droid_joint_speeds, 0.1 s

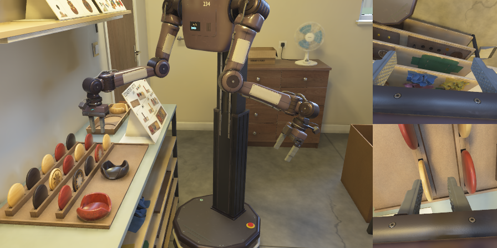R joints 19 3 7 70 -9 -89 -28, 546 -273 132, 0 0 -100, 50 -87 0, 36. L joints 25 -7 137 94 -50 -103 -123, 87 412 69, 35 -29 -89, 64 77 0, 110. Torso joints 944. Base. Camera 1253 969 696, -67 -64 -37, -69 73 -2

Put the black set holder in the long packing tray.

[0.04, -0.01, -0.04, -0.06, 0.01, 0.02, 0.03, 0.67, 0.00, 0.00, 0.00, 0.00, 0.00, 0.00, 0.00, 0.00, 0.000, 0.000, 0.000, 0.00]
